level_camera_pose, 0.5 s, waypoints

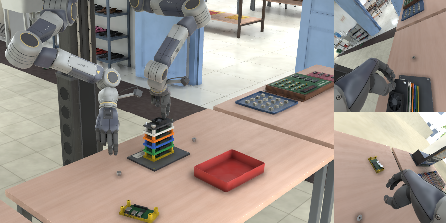R -172 741 1524, 1 100 0, 6 0 -100, 22, tips 15 28 124, 24 65 126, 7 66 126, -10 41 65, -22 39 59. L -2 726 1806, 0 100 0, -13 0 -99, 9, tips 15 -34 124, 24 -58 126, 7 -59 125, -10 -40 63, -21 -40 57. Base. Camera 1686, 0 37 93, 100 -1 0
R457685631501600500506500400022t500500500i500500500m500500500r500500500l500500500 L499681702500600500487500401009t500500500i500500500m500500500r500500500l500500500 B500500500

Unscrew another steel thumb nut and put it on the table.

R457685631500600500506500400022m500501500r500500499 L500681702500600500584500445000t502490497i498506498m499506498r500500495l501499496
